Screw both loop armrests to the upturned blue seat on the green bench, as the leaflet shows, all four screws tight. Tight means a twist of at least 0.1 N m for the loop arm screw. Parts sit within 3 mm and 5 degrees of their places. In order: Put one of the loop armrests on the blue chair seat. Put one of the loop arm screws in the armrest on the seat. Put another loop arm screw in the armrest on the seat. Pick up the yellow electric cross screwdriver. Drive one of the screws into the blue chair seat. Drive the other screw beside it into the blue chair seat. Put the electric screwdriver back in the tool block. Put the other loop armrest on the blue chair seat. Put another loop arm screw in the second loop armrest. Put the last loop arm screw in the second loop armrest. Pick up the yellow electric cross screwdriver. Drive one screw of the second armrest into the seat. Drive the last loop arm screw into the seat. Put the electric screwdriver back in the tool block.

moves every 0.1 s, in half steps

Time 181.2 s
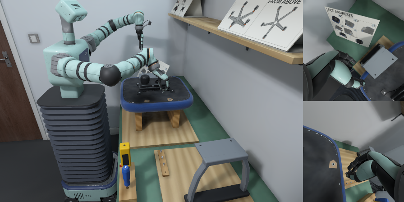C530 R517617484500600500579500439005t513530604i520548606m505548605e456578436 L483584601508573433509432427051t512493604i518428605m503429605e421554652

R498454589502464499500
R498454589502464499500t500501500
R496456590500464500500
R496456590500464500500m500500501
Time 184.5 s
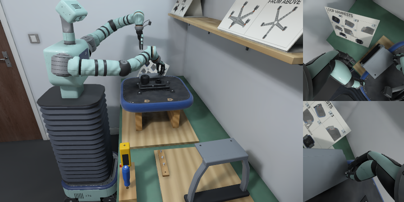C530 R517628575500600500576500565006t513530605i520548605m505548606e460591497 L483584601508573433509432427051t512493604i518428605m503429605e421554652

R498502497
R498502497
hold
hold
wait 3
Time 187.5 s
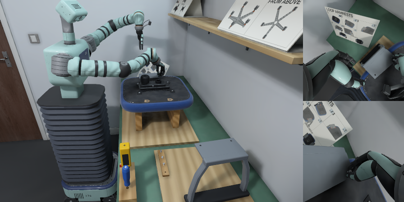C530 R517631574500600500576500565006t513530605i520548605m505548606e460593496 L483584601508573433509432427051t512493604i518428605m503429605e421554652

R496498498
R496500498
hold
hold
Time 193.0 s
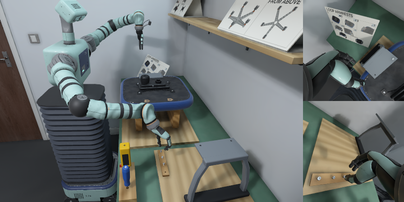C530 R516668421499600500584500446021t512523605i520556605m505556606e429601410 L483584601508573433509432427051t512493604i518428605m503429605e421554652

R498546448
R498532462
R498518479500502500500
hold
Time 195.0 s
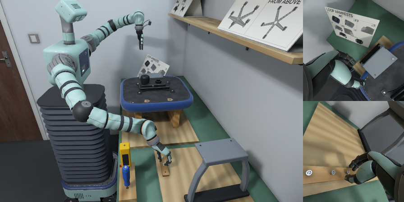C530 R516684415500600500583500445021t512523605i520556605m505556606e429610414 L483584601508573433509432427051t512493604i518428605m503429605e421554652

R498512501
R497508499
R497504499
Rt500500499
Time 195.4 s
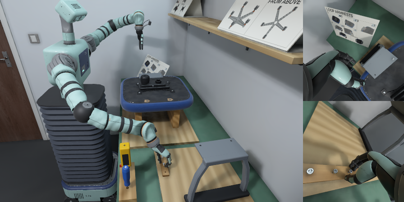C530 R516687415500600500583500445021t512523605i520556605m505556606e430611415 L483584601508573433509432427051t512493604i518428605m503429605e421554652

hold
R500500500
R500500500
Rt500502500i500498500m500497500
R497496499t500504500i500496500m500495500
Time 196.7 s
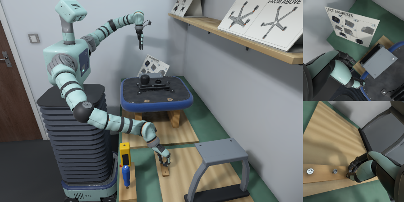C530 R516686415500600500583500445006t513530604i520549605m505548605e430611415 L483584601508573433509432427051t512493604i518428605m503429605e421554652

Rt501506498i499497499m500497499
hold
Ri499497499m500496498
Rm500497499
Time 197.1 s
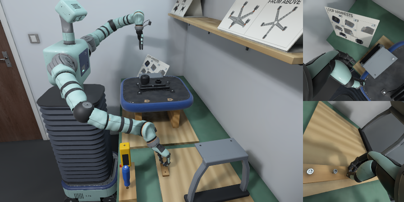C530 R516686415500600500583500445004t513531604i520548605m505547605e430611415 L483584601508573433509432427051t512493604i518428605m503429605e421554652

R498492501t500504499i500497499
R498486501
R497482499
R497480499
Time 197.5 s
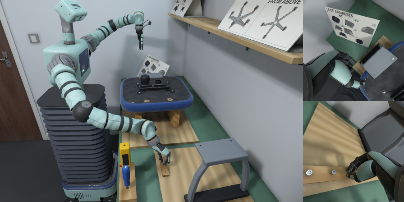C530 R516684415500600500583500445004t513531604i520548605m505547605e429610414 L483584601508573433509432427051t512493604i518428605m503429605e421554652

R498476501t499504499m500498499
R498474501i499498500
R497476499t499503499m500499499
R498478501
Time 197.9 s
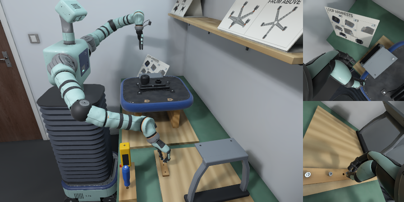C530 R516679415500600500583500445004t512531604i520548605m505547605e429608413 L483584601508573433509432427051t512493604i518428605m503429605e421554652

R498486501t500502500i500499500m500499500
Rt500501500m500499500
hold
hold
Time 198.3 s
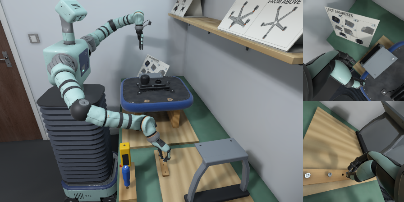C530 R516678415500600500583500445005t512530604i520548606m505547605e428607412 L483584601508573433509432427051t512493604i518428605m503429605e421554652

R495478518t500500499m500500499
R492458537500498500500i500500499
R486442553
R482430566502498499500t500502500m500499500e502468489
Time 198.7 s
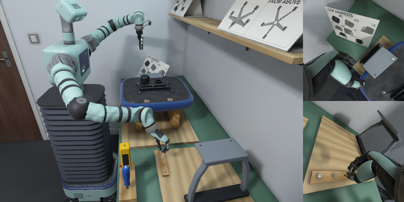C530 R514669424501600500584499446006t512529604i520548605m505548605e427604410 L483584601508573433509432427051t512493604i518428605m503429605e421554652

R484424572502496499500t501506499i500498500m500498500
R483424575501496502500m500497500
R484422576i499497499m500497499
R484422576501498502500i499496499
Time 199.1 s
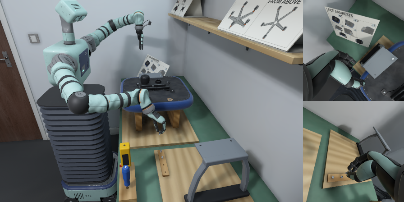C530 R511654438501600500585499447004t513531604i520548605m505547605e429597409 L483584601508573433509432427051t512493604i518428605m503429605e421554652

R483422577501494502500t500503499i499497499
R481424578501494502500t500502500i500498500m500499500
R482428580500490500500t500501500
R480430581500486500500t500501500i500499500
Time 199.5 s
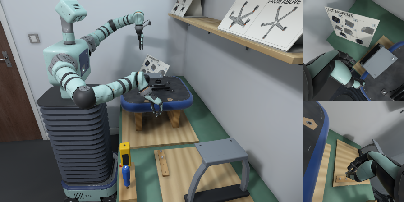C530 R508638456501600500588499452004t513530604i520547606m505547605e435592412 L483584601508573433509432427051t512493604i518428605m503429605e421554652

R482432583499484503500
R481436586499480503500t500501500
R481438588501476502500
R479440590501474502500t500501500m501500500
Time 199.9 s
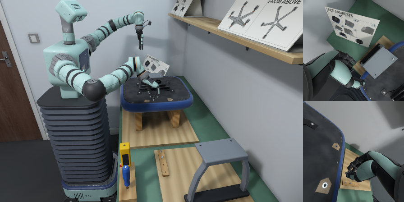C530 R503623477500600500595500469005t512530605i520547606m505547605e443587418 L483584601508573433509432427051t512493604i518428605m503429605e421554652

R477444591500470500500
R478448592502466499500
R480450591501466502500i499500499
R479450590501466502500t501501499m499499499
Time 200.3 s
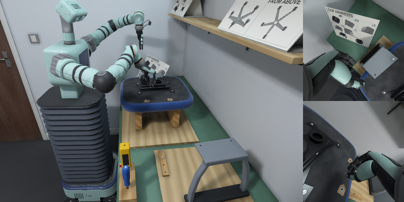C530 R499613495500600500600500490005t512529605i520547606m506547606e451582428 L483584601508573433509432427051t512493604i518428605m503429605e421554652

R477448591503464501500
R477450593502464499500
R477452593500464500500i500499500
R478458592501464502500t500505499i500497500m500499500
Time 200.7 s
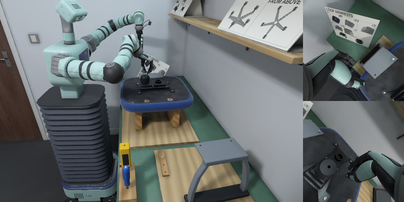C530 R494601519500600500598500521006t513529604i520548605m505547605e459577441 L483584601508573433509432427051t512493604i518428605m503429605e421554652

R478470592503464501500t500507498i500496499e526506567
R479482590502464499500m500498499e523518569
R479496587502464499500t500504499i499498499m500498499e518524565
R480512584502462499500t500502499e512534564
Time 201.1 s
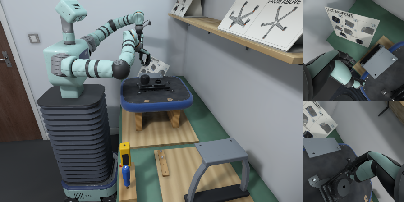C530 R490599540500600500588500548004t513531604i520548605m505546605e464579456 L483584601508573433509432427051t512493604i518428605m503429605e421554652

R479530582502462499500t500501500m500499500e509546562
R479544580502464499500e503554561
R482558576502464499500e498564557
R484566572503466501500i500499500m501500500e492566552
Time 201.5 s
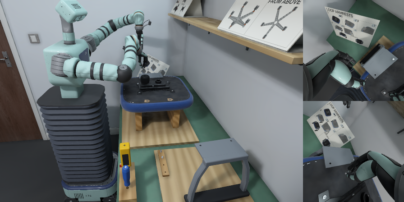C530 R486610558500600500571501571005t512530604i520547605m505546605e465589470 L483584601508573433509432427051t512493604i518428605m503429605e421554652

R484568565503468501500e488562547
R485562556502472499500t500502500e486552543
R488548542502478499500t500501500
R492532527502484499500m499499500
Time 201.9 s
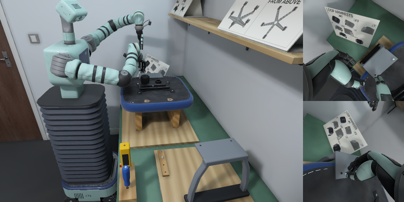C530 R483622570499600500555500583005t512530605i520548605m506547605e462600480 L483584601508573433509432427051t512493604i518428605m503429605e421554652

R495518511i500499500
R497504499
hold
hold
hold
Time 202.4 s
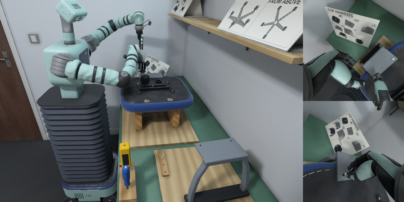C530 R483624571500600500554500584005t512530605i520548606m505547606e462602481 L483584601508573433509432427051t512493604i518428605m503429605e421554652

hold
hold
R497498495
hold
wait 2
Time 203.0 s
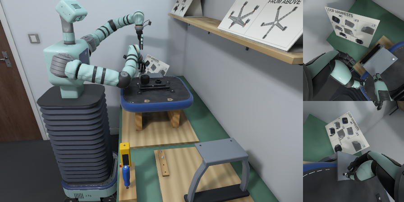C530 R483624571500600500554500584005t512530605i520548606m505547606e462602480 L483584601508573433509432427051t512493604i518428605m503429605e421554652

R499502498
R499508498
R496510498
R496508498
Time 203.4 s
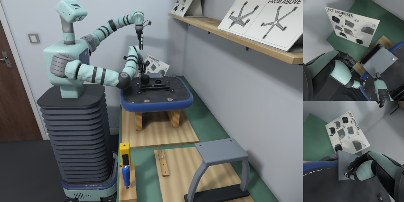C530 R483626571500600500554500584005t512530605i520548606m505547606e461603480 L483584601508573433509432427051t512493604i518428605m503429605e421554652

R499506498
R502504499
R500502500
R499502498
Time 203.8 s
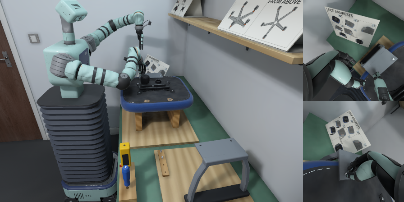C530 R484628571500600500554500584005t512530605i520548606m505547606e461604480 L483584601508573433509432427051t512493604i518428605m503429605e421554652

hold
hold
hold
R499498498
R500500500
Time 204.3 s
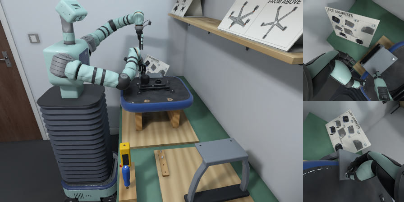C530 R484628571500600500554500584005t512530605i520548606m505547606e461604480 L483584601508573433509432427051t512493604i518428605m503429605e421554652

R498502501
hold
R499500498
R499500498
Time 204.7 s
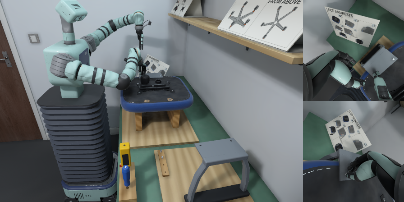C530 R484629571500600500554500584005t512530605i520548606m505547606e461605481 L483584601508573433509432427051t512493604i518428605m503429605e421554652

R498500497
R498500497
R499500498
R497500499
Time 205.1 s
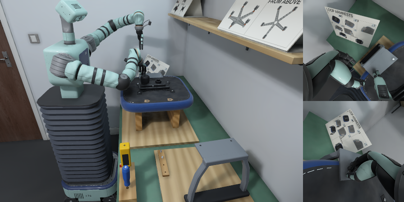C530 R484630571500600500554500584005t512530605i520548606m505547606e460605481 L483584601508573433509432427051t512493604i518428605m503429605e421554652

hold
R498498497
hold
hold
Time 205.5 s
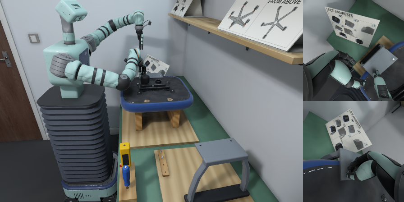C530 R484630571500600500554500584005t512530605i520548606m505547606e460605481 L483584601508573433509432427051t512493604i518428605m503429605e421554652

R495498496
R494498495
R495498493
R495500493
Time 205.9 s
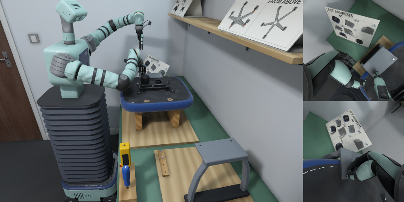C530 R484631571500600500554500584005t512530605i520548606m505547606e460606480 L483584601508573433509432427051t512493604i518428605m503429605e421554652

hold
R498500497
Rm500499499
hold
hold
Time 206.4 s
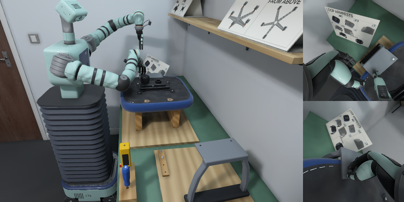C530 R484631571500600500554500584005t513530605i520548606m505547605e460606480 L483584601508573433509432427051t512493604i518428605m503429605e421554652

Rt500499500i500499500
Rt500492501i500507501m501508501
Rt500478502i501517502m501522502
Rt500469500i500529500m500532500
Rt500473499i500528499m500527499
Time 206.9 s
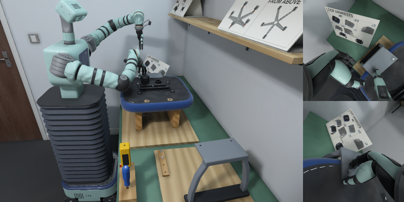C530 R483631570500600501554500584050t512507606i521569608m506571607e460606480 L483584601508573433509432427051t512493604i518428605m503429605e421554652

Rt500484498i499522497m499521497
Ri499509498m499512498
R496494498i499502499m500502499
R497490495
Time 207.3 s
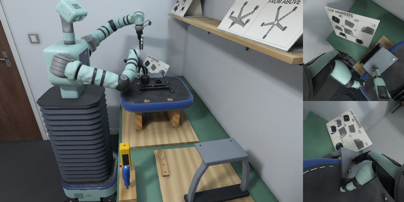C530 R483631570500600500554500584074t512497605i520582605m505585605e460606480 L483584601508573433509432427051t512493604i518428605m503429605e421554652

R497478488i500499500m500496501
R494464477499498498500
R492458457499496496500
R490456436498496494500
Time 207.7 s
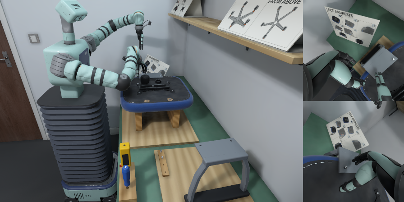C530 R483625565502600500553499585073t512497605i520582605m505582605e462603475 L483584601508573432509432427051t512493604i518428605m503429605e421554652

R491452419498496494500
R489448410498494494500
R487446407498494494500e496478423
R487446407497494495500
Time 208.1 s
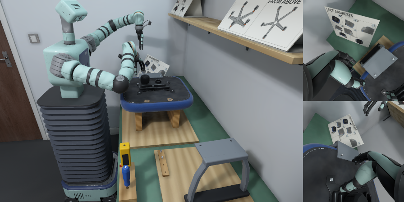C530 R481613544508600500549496587073t512497605i520582605m505582605e462598458 L483584601508573432509432427051t512493604i518428605m503429605e421554652

R488448409495494493500
R487446410495494493500
R487446407497494495500
R487446407498494494500e467476423
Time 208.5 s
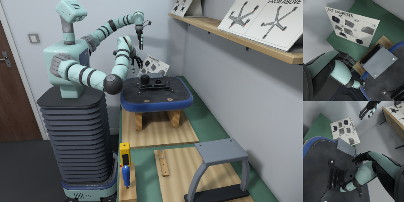C530 R478601524514599498545495589073t512497605i520582605m505582605e457590440 L483584601508573432509432427051t512493604i518428605m503429605e421554652

R487446407497494492500e462478427
R487448407495494493500e457472430
R489452406497494495500e450478430
R488456404498492494500
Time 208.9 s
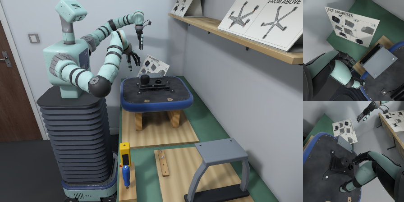C530 R477592506519598498540494591073t512497605i520582605m505582605e447586423 L483584601508573432509432427051t512493604i518428605m503429605e421554652

R487472400497492492500
R486490398497494492500e423512434
R487518403497494492500e421536445
R488542409497494492500e414552452
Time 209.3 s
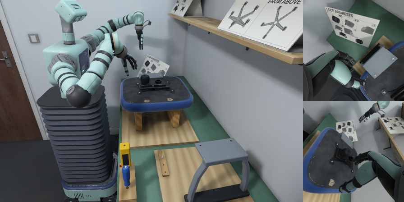C530 R474590484526597498535492593073t512497605i520582605m505582605e430589408 L483584601508573432509432427051t512493604i518428605m503429605e421555652

R490562422495494493500e423566468
R490576432495494493500e425580483
R489580435495494493500e425586493
R490578432496494491500
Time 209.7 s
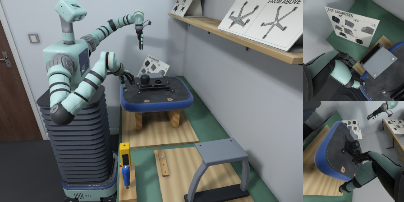C530 R473606468532595498529492595073t512497605i520582605m505582605e412606404 L483584601508573433509432427051t512493604i518428605m503429605e421554652

R490572425495492489500
R488562416494490487500
R487550410494488485500e430564521
R485540404495486482500e439554525
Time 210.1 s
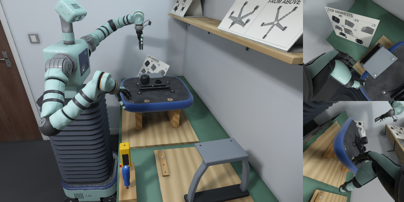C530 R471620450542591499520491598073t512497605i520582605m505582605e395623407 L483584601508573433509432427051t512493604i518428605m503429605e421554652

R484532399494486480500e448538519
R486522398493486478500e461524514
R485516396493484478500e472514509
R484514395493484478500e482506505
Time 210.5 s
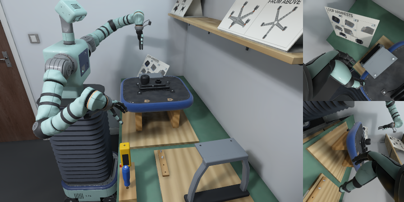C530 R468625428556582502507493600073t512497605i520582605m505582605e385629411 L483584601508573433509432427051t512493604i518428605m503429605e421554652

R485512394493484478500e490500500
R485512396493484478500e498492494
R486510405494484480500e504488492
R487508414493486483500
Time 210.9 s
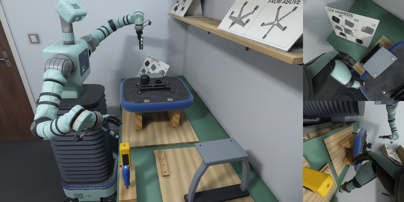C530 R466628403570571508491497600073t512497605i520582605m505582605e384628410 L483584600508573433509432427051t512493604i518428605m503429605e421554652

R491506434495492486500
R491504455496494491500
R494500477
hold
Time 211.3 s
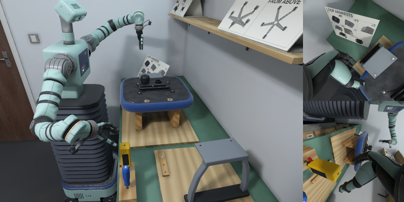C530 R465629395574567510487500599073t512497605i520582605m505582605e386625408 L483584600508573433509432427051t512493604i518428605m503429605e421554652

hold
hold
hold
hold
R498498504
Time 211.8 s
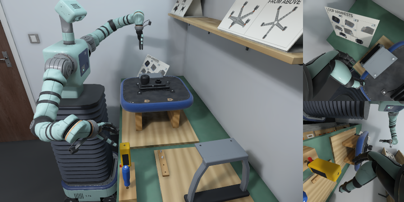C530 R465629395573567509487500599073t512497605i520582605m505582605e386625408 L483584600508573433509432427051t512493604i518428605m503429605e421554652

hold
hold
hold
R501518502
R507542503
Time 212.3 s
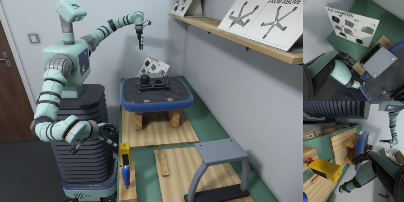C530 R465631395573567509487500599073t512497605i520582605m505582605e386627409 L483584601508573433509432427051t512493604i518428605m503429605e421554652

R508552502502500499500
R510554500
R511544502e520526522
R509532503
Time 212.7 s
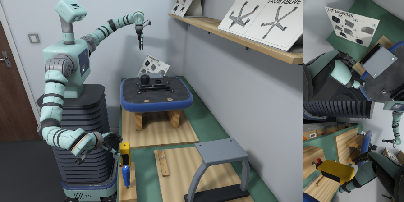C530 R468643395574567510487499599073t512497605i520582605m505582605e390632413 L483584600508573433509432427051t512493604i518428605m503429605e421554652

R508526504
R508524504
R511522502
R511522502
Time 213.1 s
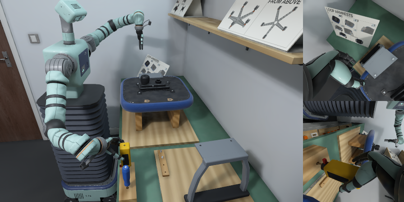C530 R471649396574567510487499599073t512497605i520582605m505582605e393635416 L483584601508573433509432427051t512493604i518428605m503429605e421554652

R511522502
R509518503
R504510502
hold
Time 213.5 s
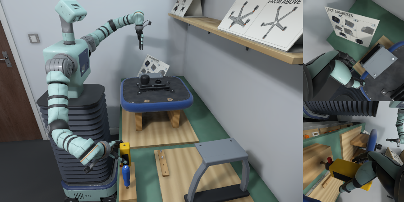C530 R473654396574567510487499599073t512497605i520582605m505582605e395636418 L483584601508573433509432427051t512493604i518428605m503429605e421554652

hold
R498496501t500507500i498494500m498494500
Rt500518500i498485501m498486500
Rt500525500i499485501m498488501
Rt500521500i500487501m500489501
